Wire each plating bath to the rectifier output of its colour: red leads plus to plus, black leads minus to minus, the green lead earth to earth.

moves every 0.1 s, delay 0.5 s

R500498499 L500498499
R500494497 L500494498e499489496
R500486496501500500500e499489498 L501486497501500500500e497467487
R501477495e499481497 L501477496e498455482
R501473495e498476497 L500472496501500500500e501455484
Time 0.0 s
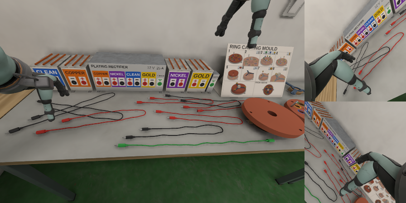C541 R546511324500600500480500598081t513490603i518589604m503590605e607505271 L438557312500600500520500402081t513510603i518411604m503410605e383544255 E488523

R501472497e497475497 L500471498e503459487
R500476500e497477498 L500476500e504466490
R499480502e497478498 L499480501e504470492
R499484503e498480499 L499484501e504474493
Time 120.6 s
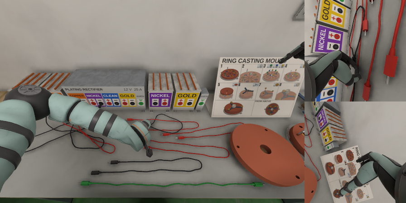C546 R602540323527596511464500593061t513489603i513589604m505537563e628522234 L486624326463590523448500415003t514473598i515453599m506463555e422552303 E500534

Lt507506499i501499500
Lt507501500i501504501
Lt506497501i501507503
Lt505494502i500508503
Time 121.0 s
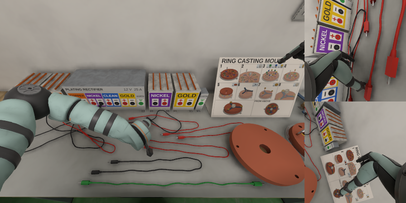C546 R601540323527596510464500593061t513489603i513589604m505537563e628522235 L486624326462590523448500415057t508506603i512409602m506463562e422552303 E500534

Lt505492502i500510503
Lt504490502i500511503
Lt503489501i501511502
Lt503489501i501510502
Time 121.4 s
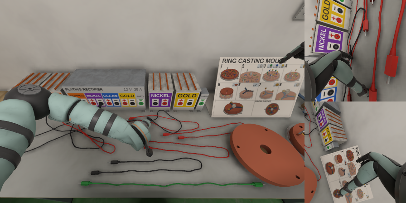C546 R602540323527596511464500593061t513489603i513589604m505537563e628522234 L486624326462590523448500415066t511514601i513406601m505463562e422552303 E500534

Lt503490501i501509502
Lt503491501i501508502
Lt504491501i502508501
Lt504491501i502508501
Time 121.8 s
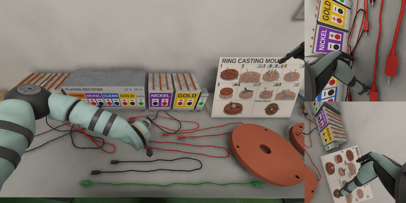C546 R602540323527596511464500593061t513489603i513589604m505537563e628522235 L486624326462590523448500415059t512510602i512413603m505463562e422552303 E500534

Li502508501
Li502507501
hold
hold
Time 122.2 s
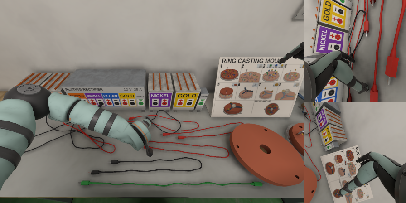C546 R602540323527596511464500593061t513489603i513589604m505537563e628522235 L486624326463590523448500415051t511504603i512418604m505463562e422552303 E500534

Lt504495500i503506501
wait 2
L499498501t503497500
L500492503t503498500
L501485503t501502500i502503500
L501479501t499504501i499497500
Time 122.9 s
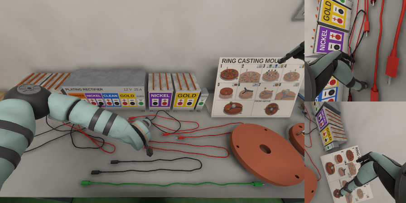C546 R602540323527596511464500593061t513489603i513589604m505537563e628522235 L486623326463590523448500415045t511499603i512420604m505463562e422551303 E500534

L500478500t499505500i498494499
L500479500
L500487500
hold
hold
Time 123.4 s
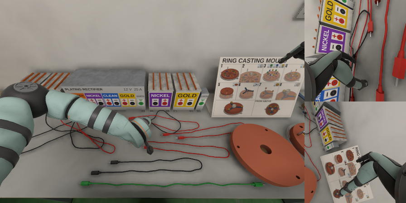C546 R602540323527596510464500593061t513489603i513589604m505537563e628522234 L486619327463590523448500415041t514498603i515426605m505463562e422547302 E500534

hold
hold
L503498505500504500500t500499498i500502497
L508497513501509501500t500494494i500508490
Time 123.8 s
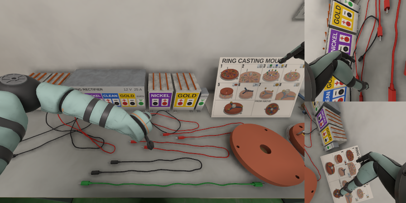C546 R602540323527596511464500593061t513489603i513589604m505537563e628522234 L487613328463590523448500415047t513502604i513420604m505463562e421544303 E500534

L511498520501513501500t500488488i500511488
L513500523501515501500t500488489i500510490e503502501
L511501519502513501500t500490493i500510496e503501501
L508501513502510501500t501491497i501509499
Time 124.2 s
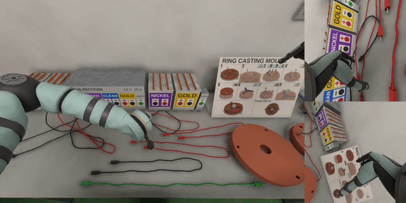C546 R602540323527596511464500593061t513489603i513589604m505537563e628522234 L488612329463590524445500416047t513502603i513421604m505463562e421544302 E500534

L504500506501505500500t501494499i501505500
Li500504500
L499499499i500502500
hold
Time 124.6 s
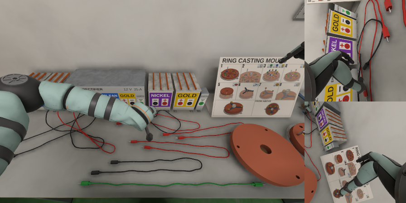C546 R602540323527596511464500593061t513489603i513589604m505537563e628522234 L493612337466589531431500427029t513489592i513433592m505463562e422544302 E500534

Lt500498500
Lt499499499i500502499
L499500499t500499500i500500499
L498508500t500499500i500499500
L497515501500501500500
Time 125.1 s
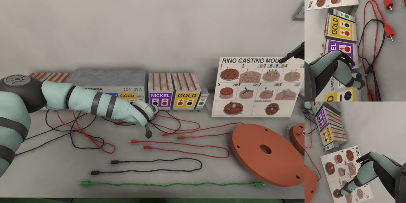C546 R602540323527596511464500593061t513489603i513589604m505537563e628522234 L494613340468588535427500432018t514482591i514441592m505463562e423545303 E500534

L496517501i500500501
L496515501
L498512500
L499510500
L499509499
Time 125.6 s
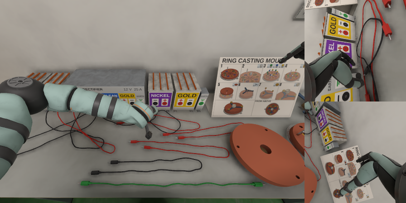C546 R602540323527596511464500593061t513489603i513589604m505537563e628522234 L494616341468588535427500432016t514480591i514441591m505463562e423546303 E500534

L499508499
L499505499
hold
hold
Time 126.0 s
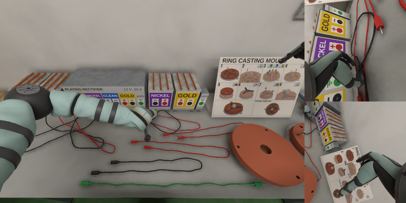C546 R602540323527596511464500593061t513489603i513589604m505537563e628522234 L493623341468588535426500432015t514480591i514442592m505463562e422552302 E500534

hold
L499500500i501505500
hold
L498500501i501505500
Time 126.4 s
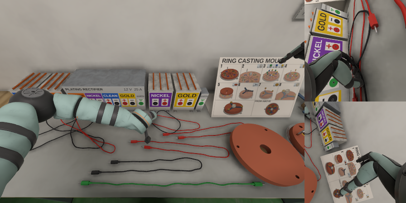C546 R602540323527596511464500593061t513489603i513589604m505537563e628522235 L493626342468588535426500432015t513480590i514442592m505463562e423554303 E500534

Li500505500
L499500500i500505500
Li500505500
Li501506500
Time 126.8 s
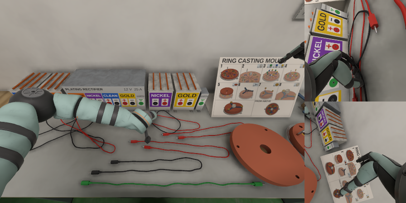C546 R602540323527596511464500593061t513489603i513589604m505537563e628522235 L493626341468588535426500432014t513480590i515444592m505463562e423554303 E500534

Li501506500
Li501504500
Lt501496500i500504498m500500499
Lt502490497i502508494m500500497
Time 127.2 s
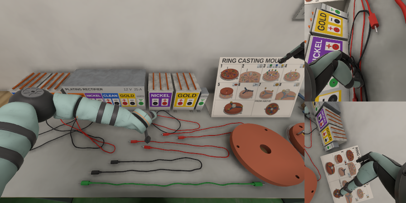C546 R602540323527596511464500593061t513489603i513589604m505537563e628522235 L493625342468588535426500432011t513480590i515450592m506463562e423554303 E500534

Lt503484495i503513491
Lt503484493i502514490m500500497
Lt503485493i500513492m500500497
Li502515490
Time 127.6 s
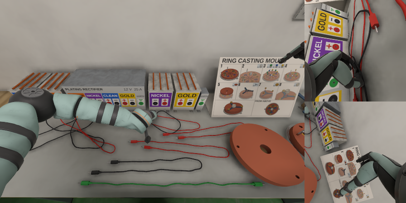C546 R602540323527596511464500593061t513489603i513589604m505537563e628522235 L493625342468588535426500432008t513480590i516455592m506463562e423554303 E500534

Lt503485493m500500497
Li503516489
hold
Lt504485492m500500498
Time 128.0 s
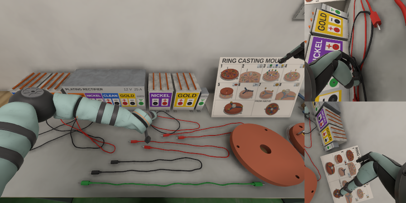C546 R602540323527596511464500593061t513489603i513589604m505537563e628522235 L493625342468588535426500432003t513475590i516456591m506463559e423554303 E500534

hold
hold
Lm500499498
hold
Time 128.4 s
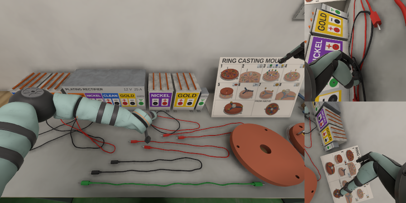C546 R602540323527596511464500593061t513489603i513589604m505537563e628522235 L493625342468588535426500432003t512474590i516455592m506463556e423554303 E500534

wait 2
L499490500t504482490i504519485
L499479500500501500500t505475483i506524477e498484500
L501473498500505500500t505475484i506524478e496478500
L504472494500510499500t504479488i505521482
L506479492499517499500t503484491i504518486m500499499
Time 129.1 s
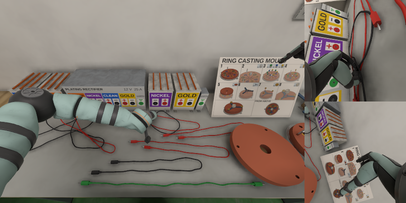C546 R602540323527596511464500593061t513489603i513589604m505537563e628522235 L493625342468588535426500433003t513474590i516455592m506462553e423554303 E500534

L508488491499523499500t502488494i503515489m500500499
L510494490499525499500t503485492i504518487
L510496490498526500500t504482490i505520484
L510497491498525500500t504480487i505522481m500500501
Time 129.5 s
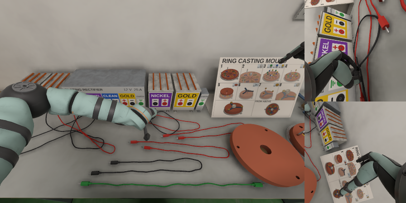C546 R602540323527596510464500593061t513489603i513589604m505537563e628522234 L494618341469588536424500435002t513473590i516455593m506462552e421548302 E500534

L509498491499522499500t504477485i506523479e505485500
L507498493499517499500t505475483i507525476e506484500
L504498495499512500500
L502498497499507500500t505474482i507525475
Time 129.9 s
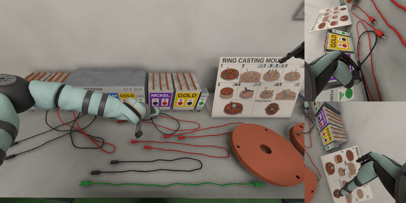C546 R602540323527596511464500593061t513489603i513589604m505537563e628522234 L498612338483589542407500462002t513473590i516455593m506462552e417543301 E500534

hold
hold
hold
hold
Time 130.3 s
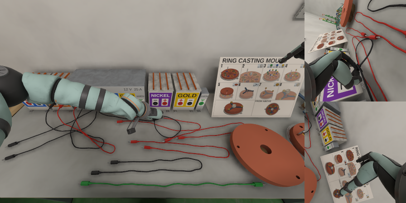C546 R602540323527596511464500593061t513489603i513589604m505537563e628522234 L503612335498590544400500495002t514473590i516455593m506462552e417537301 E500534

hold
L499499498
hold
L499499498
hold
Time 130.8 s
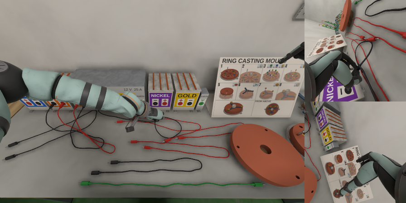C546 R602540323527596511464500593061t513489603i513589604m505537563e628522234 L504612334500590543400500501002t514473590i516455593m506462552e419535301 E500534

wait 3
L500501508497500500500
L501503518494500500500
L501503523494499500500e534479503
L500501525495498500500t505474481i507526474e518498503
L501500521496498500500e502518504
L500501513496499500500e494526504
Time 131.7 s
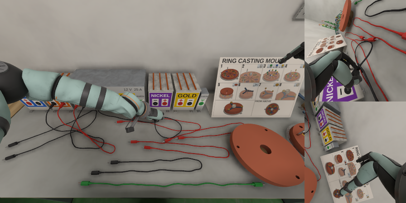C546 R602540323527596511464500593061t513489603i513589604m505537563e628522234 L504613335500591541400500501002t514473590i516455593m506462552e421533301 E500534

L498500509497500499500e495521503
L498499507e498515502
L500498507
L500498506
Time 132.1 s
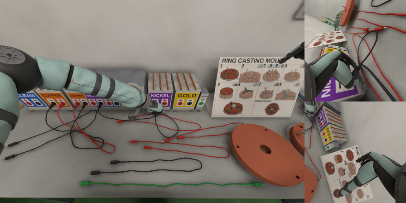C546 R602540323527596511464500593061t513489603i513589604m505537563e627522234 L504614345499594534400500499002t514473590i516455593m506462552e429529302 E500534

L499499506
L498499507
L499498504
hold
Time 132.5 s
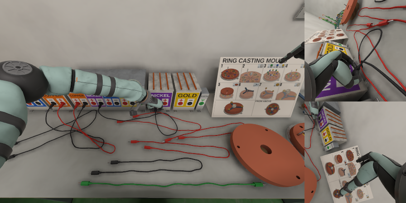C546 R602540323527596511464500593061t513489603i513589604m505537563e628522234 L504615350500595530400500499002t514473590i516455593m506462552e427537303 E500534

hold
hold
L499497502
L498496504t505473479i508528470
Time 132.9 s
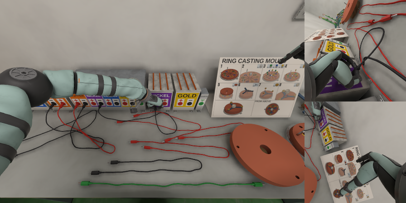C546 R602540323527596511464500593061t513489603i513589604m505537563e628522234 L504615353500595530400500499001t514472590i516455593m506462552e427540303 E500534

L497496505t505472478i508528469
L497497506
L498497507
L498497508
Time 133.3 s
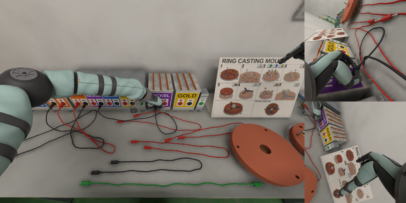C546 R602540323527596511464500593061t513489603i513589604m505537563e628522234 L504615353500595531400500499001t515472590i516455593m506462552e427541304 E500534

L497498509
L497499509t502474480
L497498508
hold
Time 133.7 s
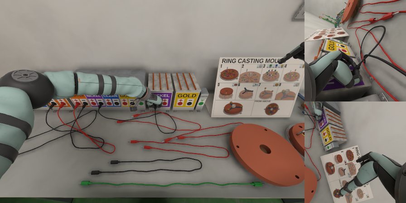C546 R602540323527596511464500593061t513489603i513589604m505537563e628522235 L504615355500595530400500499001t516471589i516454593m506462552e427542304 E500534

hold
L498498502t500479487i506525479
L497498498t500492496i502511494
L497498498t500501500i500500501
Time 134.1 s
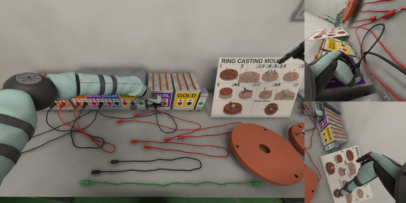C545 R601540323527596511464500593061t513489603i513589604m505537563e628522236 L504615357500595530400500500000t519470588i516453593m506462553e428544305 E500534

Li500499500
L498499499t500502500i500499499
L499499498t500502500i500499499
L499498495502500500500t500505501i500495498m500501501
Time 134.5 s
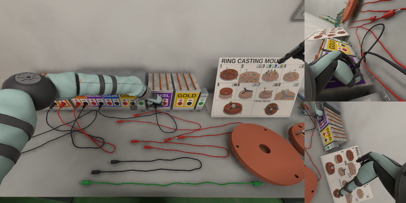C546 R601540324527596511464500593061t513489603i513589604m505537563e628522235 L504615357500595531400500500000t519470588i515453593m506462553e427544304 E500534

L499497491504501500500t497505502i499494498m500501505
L500497489505501500500t496503502i499496498m500502506
L500498489505501500500t497499501i500499499m500501506
L500498489505501500500i500501500m500500505e509480499
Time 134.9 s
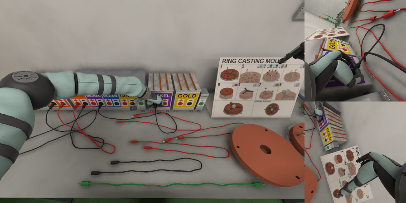C546 R601540323527596511464500593061t513489603i513589604m505537563e628522234 L504614356500595531400500499004t519473588i515450594m506462553e427543304 E500534

L499498490504500500500t499498500e511478498
L499498493502500500500m500500502
Lt499499500
Lm500500501
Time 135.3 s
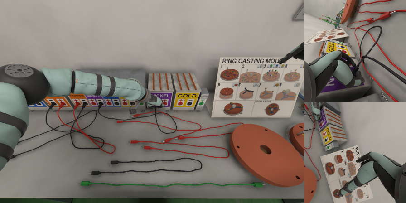C546 R602540323527596511464500593061t513489603i513589604m505537563e628522234 L504614352500593537400500500010t516477590i515445592m506464558e427537303 E500534

hold
Lt500498500i500503500
Lt500496500i501505500
Li501505500
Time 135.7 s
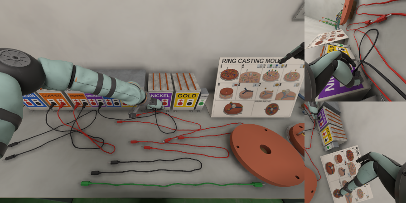C546 R602540323527596511464500593061t513489603i513589604m505537563e628522234 L504614350501591541400500501008t515475590i515446592m506464561e430530302 E500534

Li501505500
Li500505500
Lt500498500i500505499
Lt500497500i501505499
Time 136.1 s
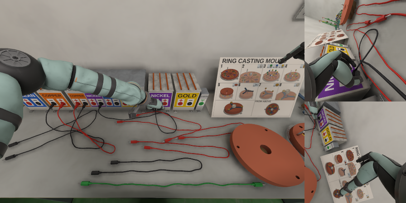C546 R602540323527596511464500593061t513489603i513589604m505537563e628522234 L504614350501591541400500501006t515474590i515447592m506464562e430530302 E500534

Lt500496500i500501500
Lt501489494i502511493m500500499
Lt503478484i505521482m500500497
Lt505472475i507526472
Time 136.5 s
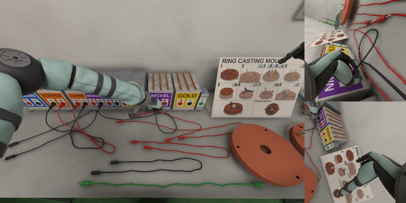C546 R602540323527596511464500593061t513489603i513589604m505537563e628522234 L504614350501591541400500501000t515471590i515454592m506463562e430530302 E500534

Lt504474479i506524476m500500497
Lt503478484i505521482m500500497
Lt502482488i504519486
Lt502485491i503516489m500500497
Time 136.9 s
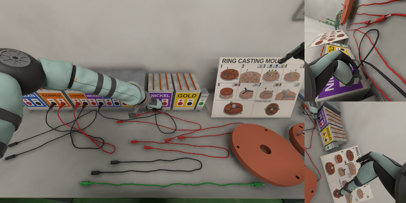C546 R602540323527596511464500593061t513489603i513589604m505537563e628522234 L504614350501591541400500501000t515469591i516455592m506463562e430530302 E500534

L499498499i503515489
hold
L499498501t502483489i503517487m500500498
L498499504t503480487i505519485m500500498
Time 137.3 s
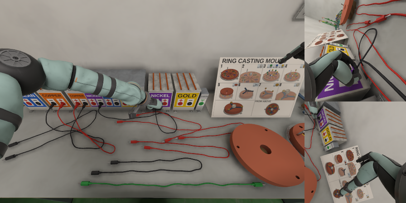C546 R602540323527596511464500593061t513489603i513589604m505537563e628522234 L504614350501591541400500501000t515468590i516456592m506463558e430530302 E500534

L498499506t503478484i505521481
L498499508t504476482i506523479m500499499
L498499510t505474479i507525476m500499499
L498500510t505472476i507526473
hold
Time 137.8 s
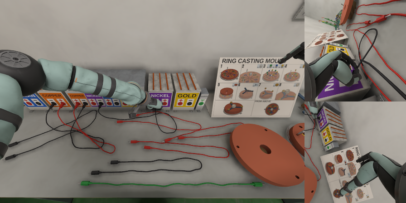C546 R602540323527596511464500593061t513489603i513589604m505537563e628522234 L504614350501591540400500501000t515468590i516456592m506463555e430531303 E500534

L498499507t505472477i507526474
hold
hold
hold
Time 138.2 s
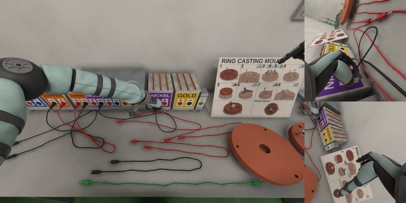C545 R602540323527596511464500593061t513489603i513589604m505537563e628522235 L504614353501592540400500501000t515468589i516456591m506462553e428535304 E500534

L498499502t504475481i506524478
L498499498t501486491i503513490m500501504
Lt499502500i499496499m500501507
Lt499508501i499490500m499499507
L498499499t499509502i499489501m499500505
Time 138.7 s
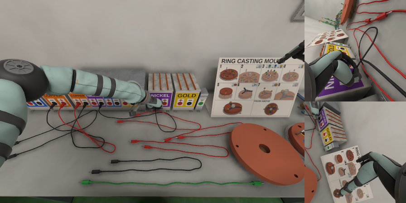C545 R602540324527596511464500593061t513489603i513589604m505537563e628522236 L504614353501591541400500501000t516467589i516456591m506462553e428536304 E500534

Lt499509502i499490501m500501503
Lt500503501i500497501m500501502
Li500501500
hold
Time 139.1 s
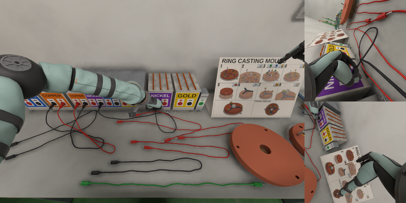C546 R601540323527596510464500593061t513489603i513589604m505537563e628522235 L504614352501591541400500501000t515468589i516454590m506464558e428533303 E500534

hold
L500499498e498507501
Le490517501
Le483527500
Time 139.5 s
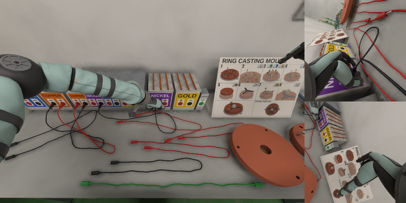C546 R602540323527596511464500593061t513489603i513589604m505537563e628522234 L503614351501591541400500501010t515476591i515444592m505464562e428533303 E500534

Le483533499
Le485536498
Le487539497
Le491540496
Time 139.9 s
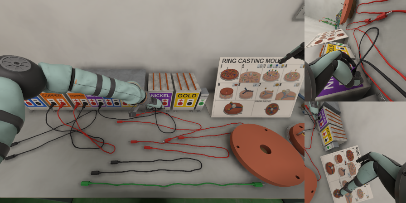C546 R602540323527596511464500593061t513489603i513589604m505537563e628522234 L504614351500591541400500501009t515476591i515445592m505464562e426536303 E500534

L499497498e494537494
L499489493e494522495
L498480487501499500500e492502497
L494476482501494500500
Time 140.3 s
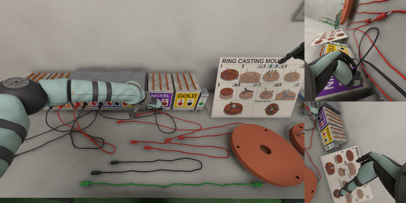C546 R602540323527596511464500593061t513489603i513589604m505537563e628522234 L504614351500591540400500501009t515476591i515445592m505464562e419551302 E500534

L489476481500488500500
L482485485500481500500
L477492492501475500500
L475497495501472500500
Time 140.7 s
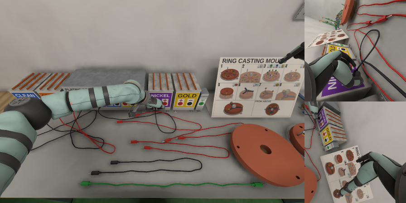C546 R602540323527596510464500593061t513489603i513589604m505537563e628522234 L503612349500591541400500501009t515476591i515445592m505464562e417560300 E500534

L475498496501472500500
L475499496501472501500
L475500496500472501500
L475501496500472501500
